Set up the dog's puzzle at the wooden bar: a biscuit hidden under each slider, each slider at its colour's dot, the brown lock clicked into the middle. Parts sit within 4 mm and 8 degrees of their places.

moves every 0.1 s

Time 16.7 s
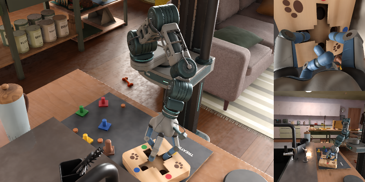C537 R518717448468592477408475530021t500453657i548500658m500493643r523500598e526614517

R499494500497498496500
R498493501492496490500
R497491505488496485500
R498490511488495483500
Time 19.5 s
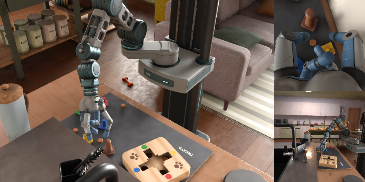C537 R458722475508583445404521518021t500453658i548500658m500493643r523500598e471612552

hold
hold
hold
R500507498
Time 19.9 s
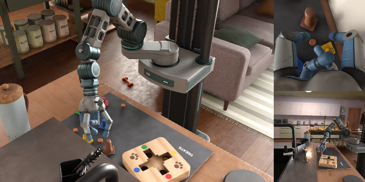C537 R458722475508583445404521518021t500453658i548500658m500493643r523500598e471612552

R500514497
R499516497
R499512499
R500506500
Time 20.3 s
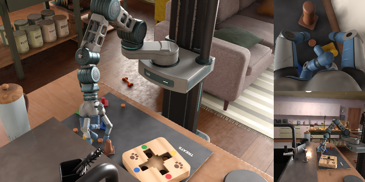C537 R458727474508583445404521518021t500453658i548500658m500493643r523500598e469616549

hold
hold
R500500500
hold
Rt500511500
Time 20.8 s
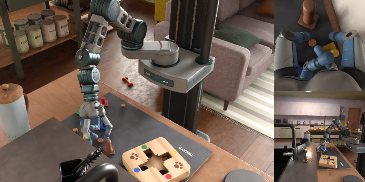C537 R458728474508583445404521518021t500453658i548500658m500493643r523500598e469616549

hold
hold
hold
Rt500503499m500499500
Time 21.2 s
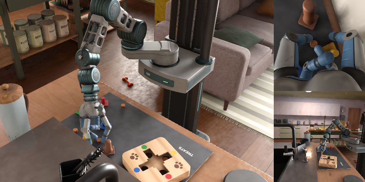C537 R458728474508583445404521518013t500462658i548500658m500494643r523500598e469616549

Rt500504499m500498500
Rt500505498m500497499
Rt500505498m500495498
Rm500494496
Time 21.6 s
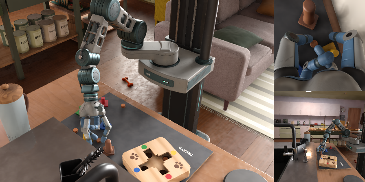C537 R458728474508583445404521518012t500463657i548500658m500494645r523500598e469616549

Rm500493494
hold
hold
R501492499
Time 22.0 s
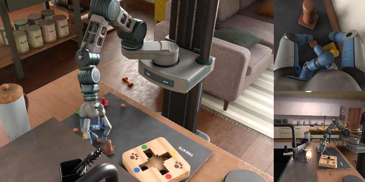C537 R458728474508583445404521518012t500462657i548500658m500493644r523500598e469616549

R502482499
R507471497500499500500
R514464493
R525464487500499500500
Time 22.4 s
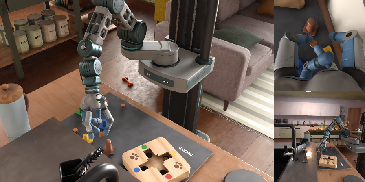C537 R462715472508583445404521518011t500462657i548500658m500493644r523500598e474610552

R535470483500499500500
R542480479
R545489478500499500500
R546496477500498500500
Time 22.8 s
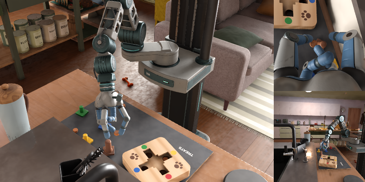C537 R479708463509583445404521516011t500462657i548500658m500493644r523500598e484605551

R546502477
R546507478500499500500e521504479
R546512478500499500500e521507478
R541515480500499500500e519510476
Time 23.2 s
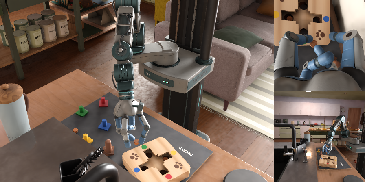C537 R498711454510583446403521514011t500462657i548500658m500493644r523500598e493606542

R536517482
R524517488500499500500
R514514494
R505508498
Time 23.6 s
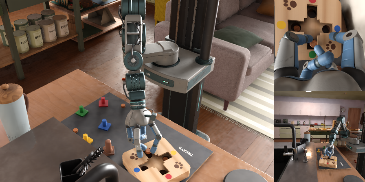C537 R507718449511584446403521513011t500462657i548500658m500493644r523500598e498610533

hold
hold
hold
Rt500490500m500500499
Rt500483499m500500498
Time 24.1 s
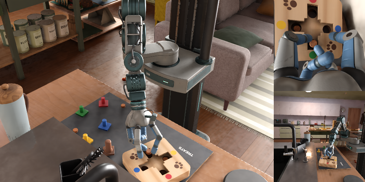C537 R507718449511583446403521513016t500458657i548500658m500492643r523500598e498610533

Rt500481499
Rt500494500m500501500
Rt500504501
Rt500508501m500500501
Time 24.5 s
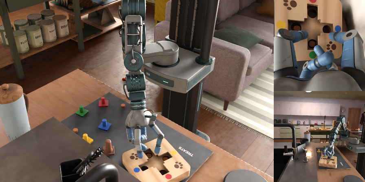C537 R507718449511583446403521513025t500449657i548500658m500493642r523500598e498610533

hold
hold
hold
hold
R493495504500502500500
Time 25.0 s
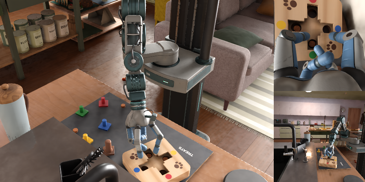C537 R507718449511583446403521514021t500453657i548500658m500493643r523500598e498610533

R483490510500504500500
R470489518500507500500
R460491523500509500500
R455494526500511500500
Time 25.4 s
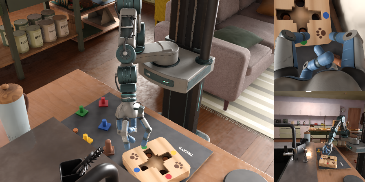C537 R494714457505583445405521524021t500453657i548500658m500493643r523500598e494607540

R453496527500511500500
R452498528500511500500
R452499528500510500500
R452500527500511500500
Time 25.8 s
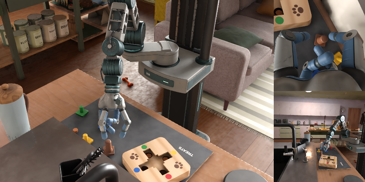C537 R474713469496583444410522538021t500453657i548500658m500493643r523500598e487604550

R453501527500511500500
R453502527500511500500
R453504528500511500500
R452505527500511500500e483504517
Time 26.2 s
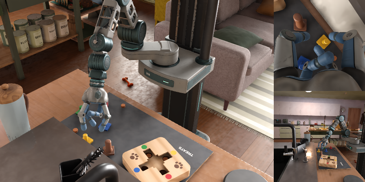C537 R454714480487583446418522552021t500453657i548500658m500493643r523500598e481604557

R453507527500511501500
R455510526500510501500
R459513523500509500500
R469515517500508500500
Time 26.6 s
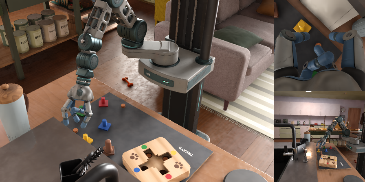C537 R435718491480583448426522563021t500453657i548500658m500493643r523500598e473607562

R480514512500506500500
R492509505
R498504501
hold
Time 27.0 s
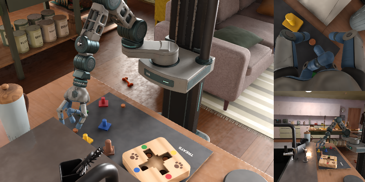C537 R432722493478583449428522566021t500453657i548500658m500493643r523500598e470609561

hold
hold
hold
R499506499
R498513498
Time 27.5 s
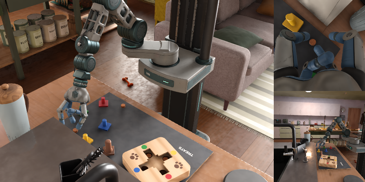C537 R432722493478583449428522566021t500453657i548500658m500493643r523500598e470609560

R498516498
R499513499
hold
R500502500
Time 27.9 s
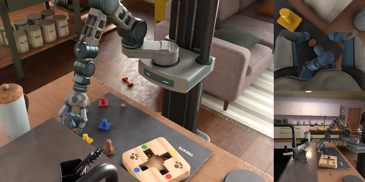C537 R431728492478583449428522566021t500453657i548500658m500493643r523500598e467613557

hold
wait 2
Rt500511500
hold
Rt500508500
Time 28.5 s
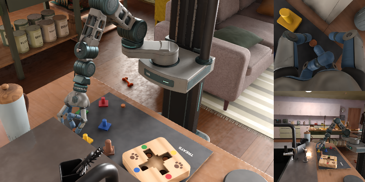C537 R431728492478583449428522566013t500461658i548500658m500493643r523500598e467613557

Rt500503500
Rt500504500
Rt500505499m500499499
Rt500506498
Rm500498498
Rt500505498m500497498
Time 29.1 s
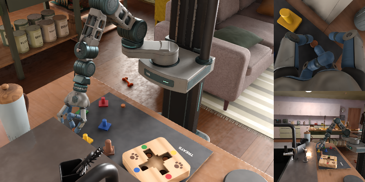C537 R431728492478583449428522566012t500464657i548500658m500494644r523500598e467613557

Rm500495496
hold
hold
R501491499500499500500
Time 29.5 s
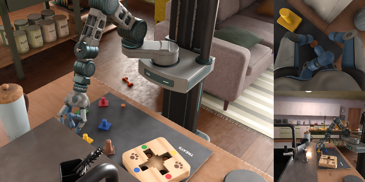C537 R431728492478583449428522566012t500464657i548500658m500494644r523500598e467613557

R504481496500497500500
R514472488500495500500
R525469480500493500500
R535472472500492500500
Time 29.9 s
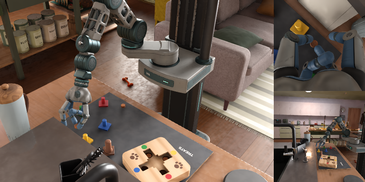C537 R437718488481583447424522561012t500464657i548500658m500494644r523500598e473607560

R540478468500491500500
R542484465500491500500e519496489
R543488464500491500500e517499485
R544492464500491500500e516500482
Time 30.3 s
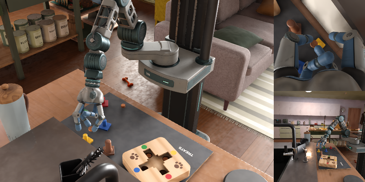C537 R454710473488583445417522551012t500464657i548500658m500494644r523500598e481604556

R544494463500491500500e515502479
R544498464500491500500
R544499465500491500500
R544501464500492500500
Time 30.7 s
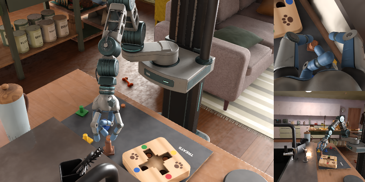C537 R473709458495583444411521540012t500464657i548500658m500494644r523500598e487606546

R544503463500492500500
R544506464500491500500
R543508465499491500500
R541511467499492500500
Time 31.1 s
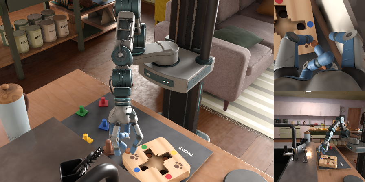C537 R491711443502583444406521528012t500464657i548500658m500494644r523500598e494609533

R537513470499492500500
R526515479500494500500
R515514488500496500500
R506509495
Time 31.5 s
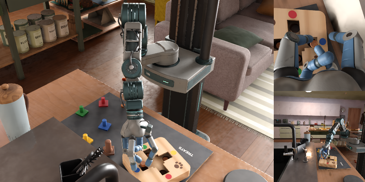C537 R503717433507583445404521520012t500464657i548500658m500494644r523500598e499615523

hold
hold
hold
hold
Rt500491500m500498499
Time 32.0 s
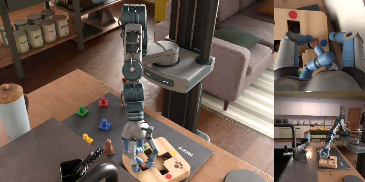C537 R503718433507583445404521520012t500464657i548500658m500494644r523500598e499615523

Rt500483500m500497498
Rt500481499m500497498
Rt500493500m500499500
Rt500503500m500501501
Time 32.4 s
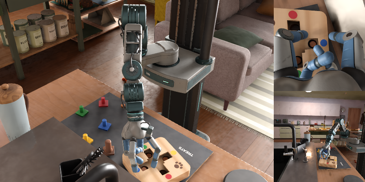C537 R503718433507583445404521520026t500446657i548500658m500491642r523500598e499615523

Rt500507501
hold
hold
hold
hold
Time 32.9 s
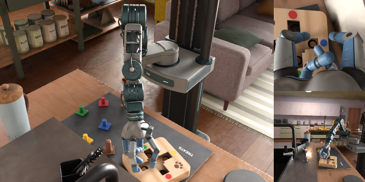C537 R503718433507583445404521520021t500453658i548500658m500492643r523500598e499615523

R498495509
R495491521500501500500
R491490536
R489493546501502499500e491485537
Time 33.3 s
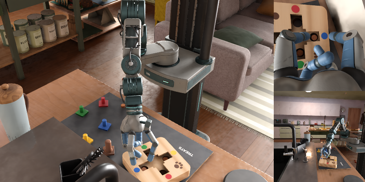C537 R501715441506583444404521520021t500453658i548500658m500492643r523500598e497611529

R488495552501502499500e491484540
R487497555501502499500e492483539
R487499555502502500500e493485539
R487501555502503500500e494488539
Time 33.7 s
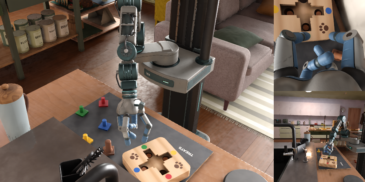C537 R496714463505584445405522524021t500453658i548500658m500492643r523500598e494604546

R487500556e494488538
R487502555501502499500
R487503555502502499500
R487503555502503499500e495496542
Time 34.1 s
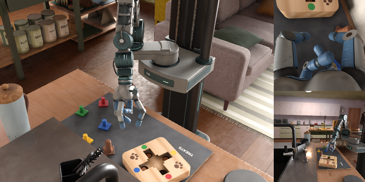C537 R491714487504584446406522528021t500453658i548500658m500492643r523500598e492600562

R487503555e496497546
R487504556501502500500e500499545
R487505554501502500500e502500545
R487506554501503499500e503502543
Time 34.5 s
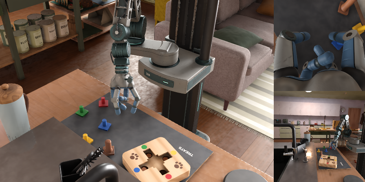C537 R485716510502585447407522531021t500453658i548500658m500492643r523500598e492599581

R487507553501503499500e504502539
R488510549e504504534
R491512538502501499500e502506523
R494511526501501499500e500507513
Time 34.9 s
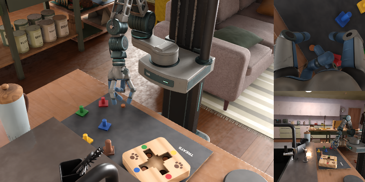C537 R481720530501585448408522534021t500453658i548500658m500492643r523500598e493601595

R496508512e498503505
R498503504500501500500
hold
hold
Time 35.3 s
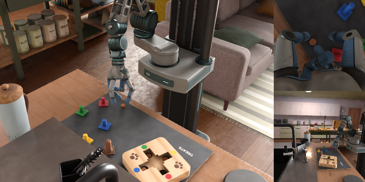C537 R480722533501585448409522535021t500453658i548500658m500493643r523500598e493602596

hold
R499507498
R498514497e495510491
R498515498e496512492
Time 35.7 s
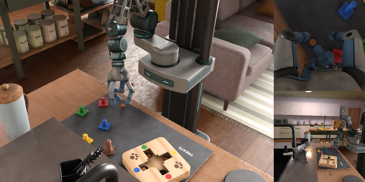C537 R480724532501585448409522535021t500453658i548500658m500493643r523500598e492604594

R500512500
R500507500
hold
hold
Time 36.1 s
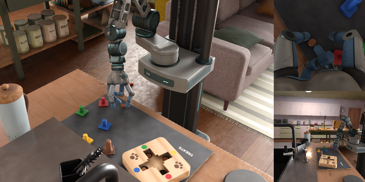C537 R479728532501585448409522535021t500453658i548500658m500493643r523500598e490607592

hold
Rt500510500
hold
hold
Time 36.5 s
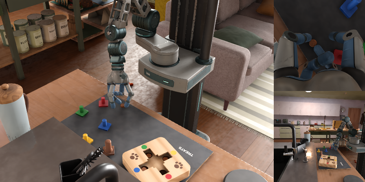C537 R480728532501585448409522535013t500460658i548500658m500493643r523500598e490606592

Rt500503500
Rt500504499
Rt500506499m500500499
Rt500507498
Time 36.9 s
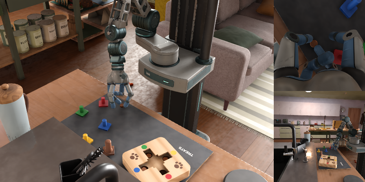C537 R480728532501585448409522535012t500463658i548500658m500494644r523500598e490606592

Rm500498498
Rt500505498m500496497
Rt500504498m500494496
hold
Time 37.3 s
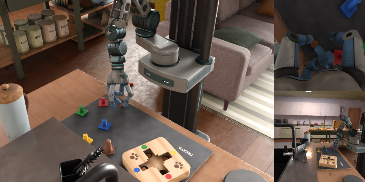C537 R479728532501585448409522535012t500464657i548500658m500494644r523500598e490606592

hold
hold
R502492495500499500500
R505484488
R511480474500498500500
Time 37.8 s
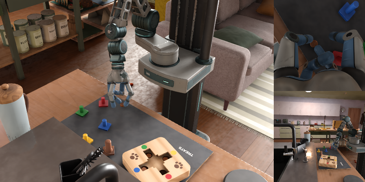C537 R480725530501585448409522534012t500463657i548500658m500494644r523500598e492605593

R515481461501497500500
R518483451501496500500
R520485448500496500500
R521488447499496500500
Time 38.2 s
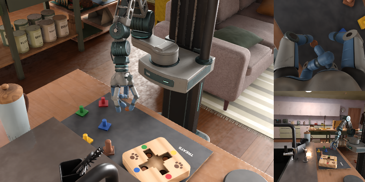C537 R487717512504586449407522530012t500463657i548500658m500494644r523500598e495603586

R521490447500497500500
R521492446500497500500e504510470
R521493446499496501500
R521494447499496501500
